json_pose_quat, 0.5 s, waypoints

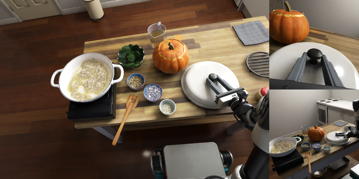R 543 -112 65, 92 23 -32, 24 -97 0, 40. Camera 144 231 819, 46 9 -88, -6 -99 -13
{"arm": {"position": [0.543, -0.112, 0.065], "rotation": [0.071, -0.806, -0.096, -0.580], "gripper": 0.040}}

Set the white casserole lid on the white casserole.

{"arm": {"position": [0.542, -0.113, 0.090], "rotation": [0.067, -0.803, -0.097, -0.584], "gripper": 0.030}}
